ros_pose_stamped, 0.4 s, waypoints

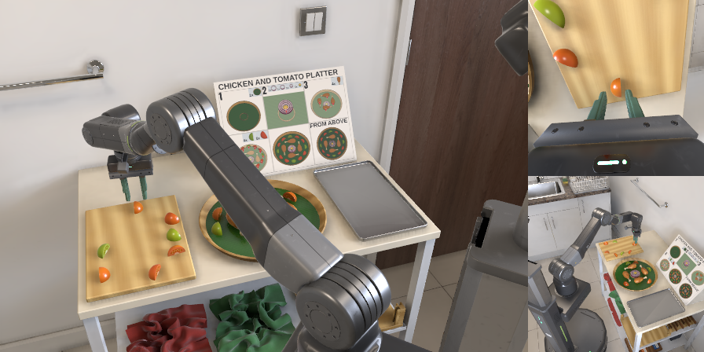R 744 -238 62, 0 0 -100, 78 63 0, 33. Base. Camera -109 560 866, 41 -72 -56, -87 -49 -1
pose: {position: {x: 0.7435, y: -0.2381, z: 0.0624}, orientation: {x: -0.430, y: -0.903, z: -0.001, w: 0.000}}
gripper: {position: 0.0334}
base: {forward: 0.0000, left: 0.0000, turn_left: 0.000}

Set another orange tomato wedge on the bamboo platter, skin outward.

pose: {position: {x: 0.7429, y: -0.2384, z: 0.0302}, orientation: {x: -0.436, y: -0.900, z: 0.002, w: -0.002}}
gripper: {position: 0.0165}
